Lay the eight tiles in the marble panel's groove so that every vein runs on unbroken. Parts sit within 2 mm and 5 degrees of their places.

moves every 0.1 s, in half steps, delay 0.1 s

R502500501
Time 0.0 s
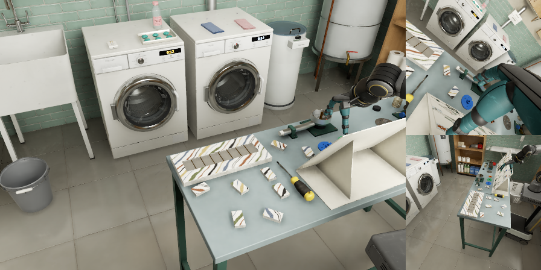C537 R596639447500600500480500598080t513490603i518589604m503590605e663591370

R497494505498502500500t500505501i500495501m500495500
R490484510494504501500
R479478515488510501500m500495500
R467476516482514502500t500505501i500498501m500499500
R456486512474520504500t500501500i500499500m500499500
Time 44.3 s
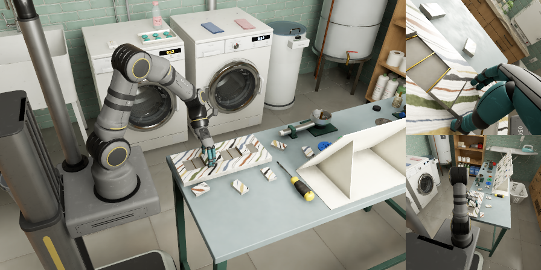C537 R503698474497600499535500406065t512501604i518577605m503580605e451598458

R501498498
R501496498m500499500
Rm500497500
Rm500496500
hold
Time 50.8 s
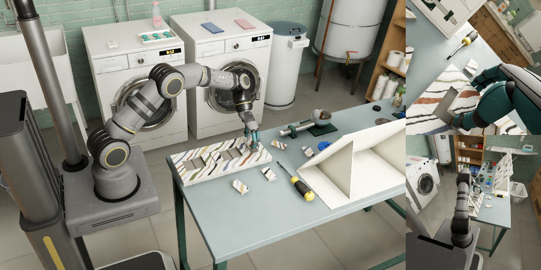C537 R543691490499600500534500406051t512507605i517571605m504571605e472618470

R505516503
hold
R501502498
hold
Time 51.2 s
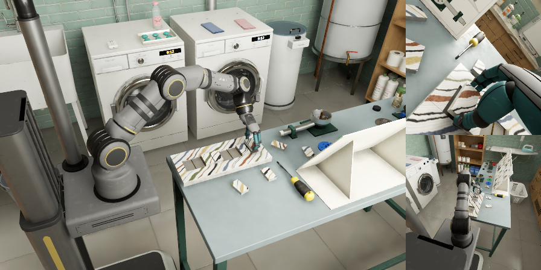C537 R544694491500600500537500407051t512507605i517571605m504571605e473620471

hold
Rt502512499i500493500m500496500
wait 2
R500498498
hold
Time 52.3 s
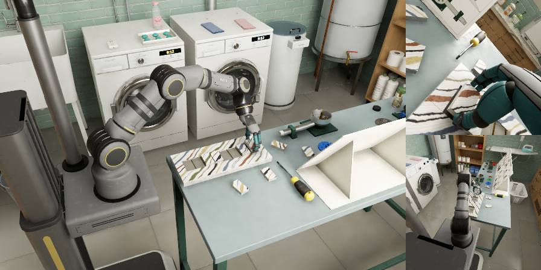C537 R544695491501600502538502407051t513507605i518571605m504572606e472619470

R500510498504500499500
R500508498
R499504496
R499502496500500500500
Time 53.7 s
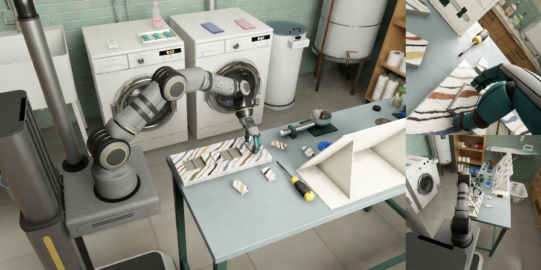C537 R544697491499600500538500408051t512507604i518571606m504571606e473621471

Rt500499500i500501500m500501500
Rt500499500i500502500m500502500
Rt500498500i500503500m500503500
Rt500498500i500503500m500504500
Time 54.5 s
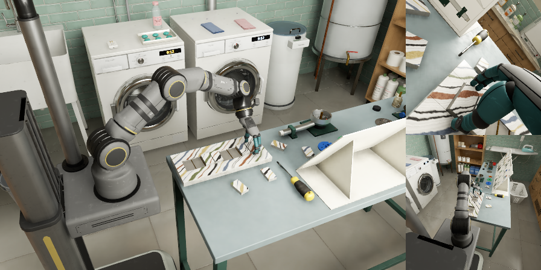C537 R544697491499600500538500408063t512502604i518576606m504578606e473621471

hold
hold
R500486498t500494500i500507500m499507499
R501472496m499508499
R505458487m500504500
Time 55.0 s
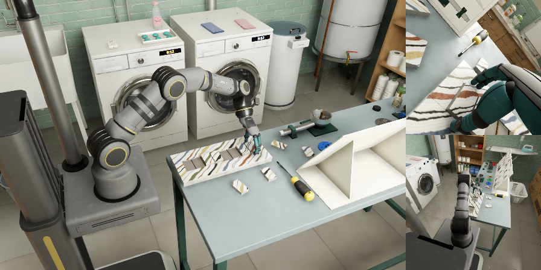C537 R544697491499600500538500408071t512498605i518581606m503583605e473621471

R510454473m500499500
R519464450
R528478428e504478462
R537490403500498498500e508478455
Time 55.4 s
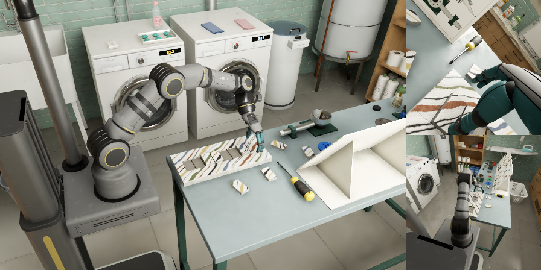C537 R546690486499600500538500408076t512495604i518584606m503584605e472617468

R542496388
R542498388
R538500399
R531512419
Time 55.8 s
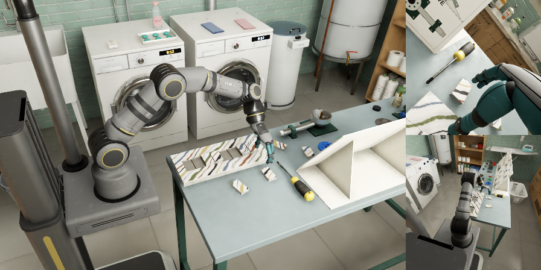C537 R552690469500600500539500408076t512495604i518584606m503584605e474614461

R521526440
R512530464
R506524482
R503514493
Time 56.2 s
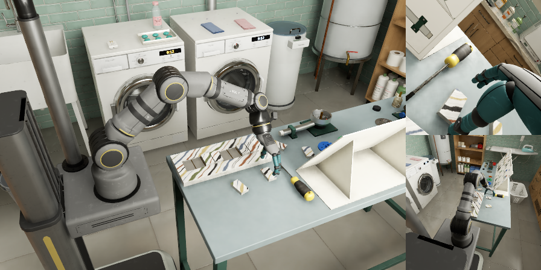C537 R556693460500600500539500408076t512495604i518584606m503584605e476615458

hold
hold
R500500500500498500500
hold
hold
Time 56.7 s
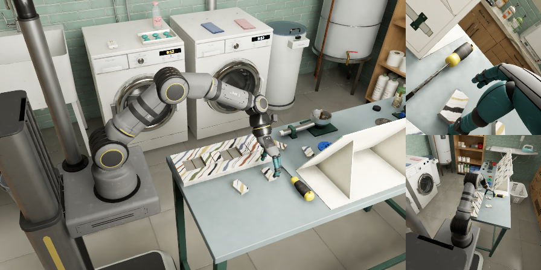C537 R556695459500600500539500408076t512495604i518584606m503584605e476615458

hold
R501516498t500505500i500496500m500494500
R501530498
R500540498t500505500i500496500m500494501
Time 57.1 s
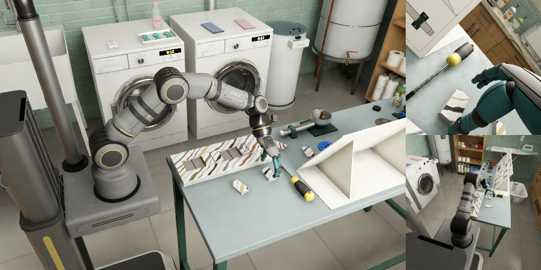C537 R556696459500600500540500408071t512497605i518582606m503581605e476615458

R500540500t500504500i500497500m500495501
R500530500t500505500i500497500m500495500
R500520500i500497500m500495500
R500510500t500504500i500497500m500495500
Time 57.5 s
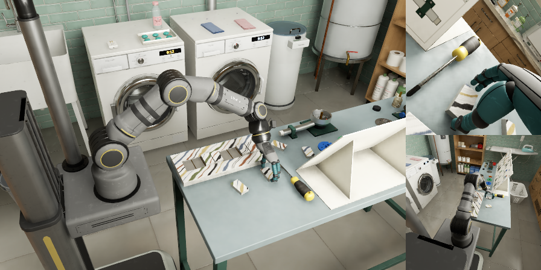C537 R556702459500600500540500408060t513503605i518578606m503575605e478618459

Rt500504500i500497500m500495500
Rt500504500i500497500m500495500
Rt500499500i500497500m500500499
Rt500499500i500497500
Ri500496500
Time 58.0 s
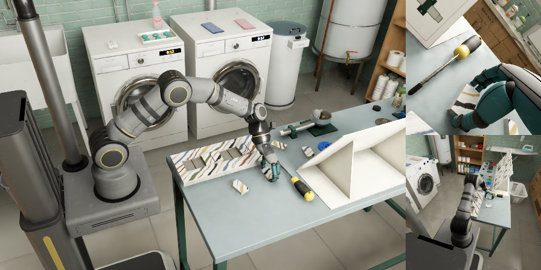C537 R556702459500600500540500408055t513504605i518573606m503572605e478618459

hold
Ri500496500
Rt500503500i500500499
Rt500508500i500498500m500498500
R500492498t501513500i500495500m500496500
R500476498i500494500
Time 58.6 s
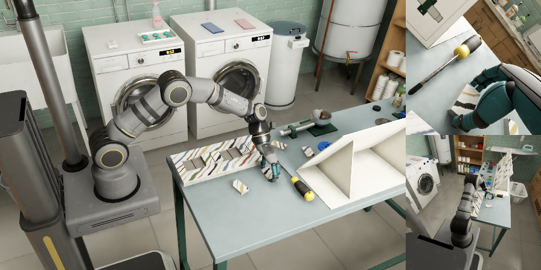C537 R556702459500600500540500408053t512506605i518571605m503572605e478618459

R494458501i500492500m500495500
R485442508
R467434518
R449432530500502500500t500511499
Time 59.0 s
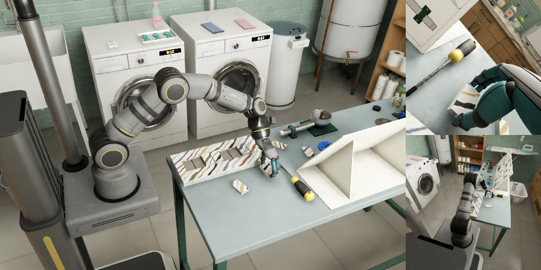C537 R555696460500600500540500408052t513506605i518571606m503571605e476615458

R427446541
R409466552
R397484559500502500500
R389494563
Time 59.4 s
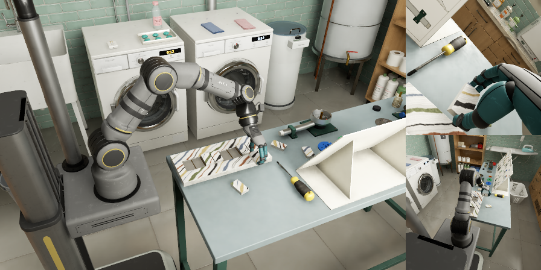C537 R543688467500600500539500408051t513506604i518570606m503571605e468608459

R393500560
R403508553500502502500
R420518545
R440528532e491496506
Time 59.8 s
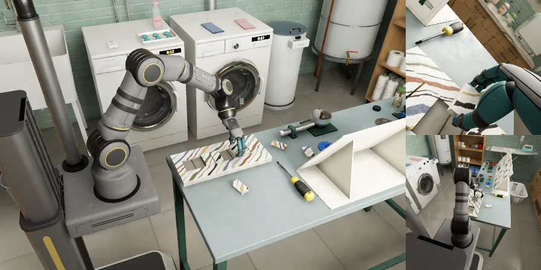C537 R526688477501600500538500408051t513506604i518570606m503571605e459602460

R460532522
R480528511
R491520504
R498510500
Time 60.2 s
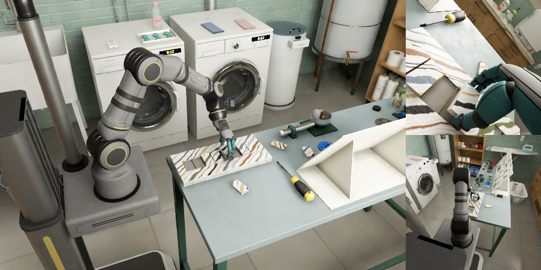C537 R520693480500600500538500407051t513506604i518570606m503571605e458602461

hold
hold
hold
R500506500504500499500
R500512500507500496500
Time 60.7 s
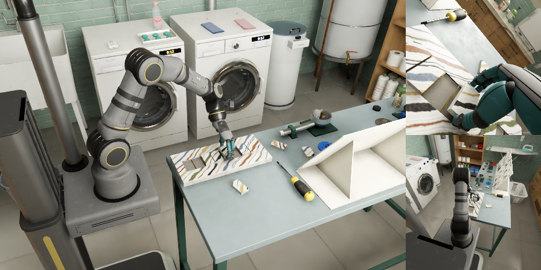C537 R519694480500600500538500407051t513506604i518570606m503571605e458602461

R500516500507500496500
R500516500
R502512500
R500508498
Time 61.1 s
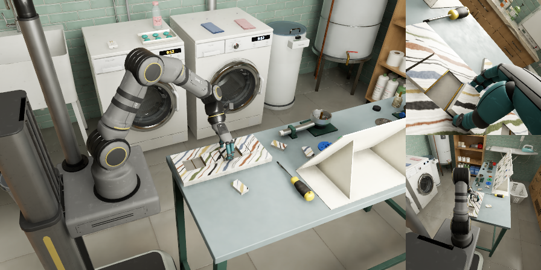C537 R519697481502600503538503407051t513506604i518570606m503571605e458602461

R499504496
R499502494
R500502498495500503500
R502502500489500507500
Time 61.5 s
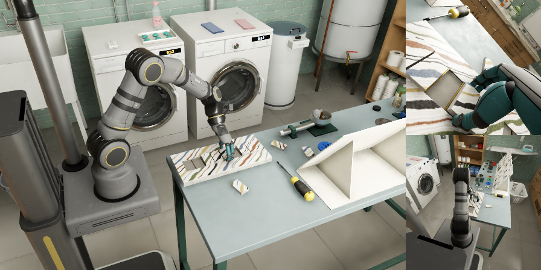C537 R519697480502600503538502408051t513506604i518570606m503571605e458602461

R502502501489500507500
hold
hold
hold
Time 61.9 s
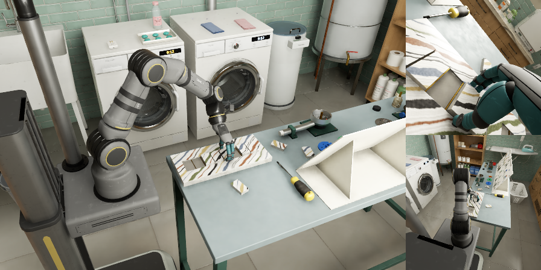C537 R519698480499600498538499407051t513506604i518570606m503571605e460604463

hold
Rt500506500i500496500m500498500
Rt500499500i500499500m500499500
Ri500501500m500501500
Rt500498500i500502500m500502500
Rt500498500i500503500m500503500
Rt500497500i500503500m500503500
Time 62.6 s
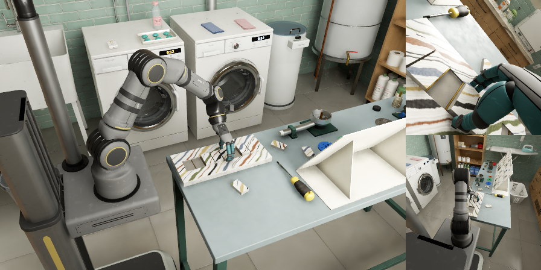C537 R519698480499600498538499407055t513504604i518572606m503572605e460604463

Rt500495500i500505500m500505500
hold
Rt500496500
hold
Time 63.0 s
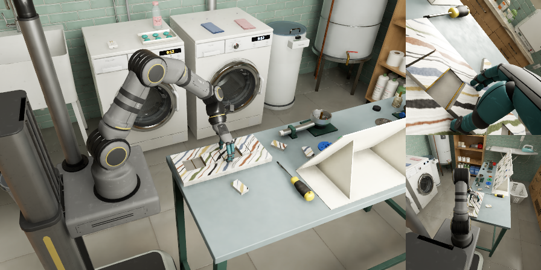C537 R519698480499600498538499407065t513500604i518577606m503577605e460604463

R501498498
R501496498t500502500
Rt500505501i500499500m500499500
Rt500509501i499496500m500497500
Rt500501500i500501500m500501500
Rm500501500
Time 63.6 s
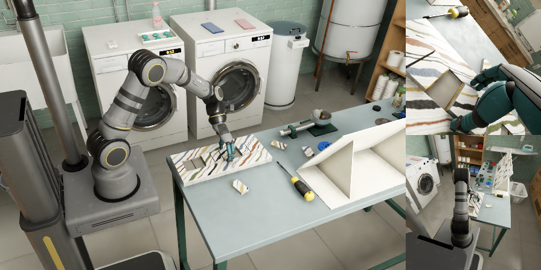C537 R519697480499600498538499407061t513503605i518576606m503576605e460604463

Rt500497499
hold
R500498500t500496500i500503500m500504500
R500486500t500494500i500506500m500506500
R501472498
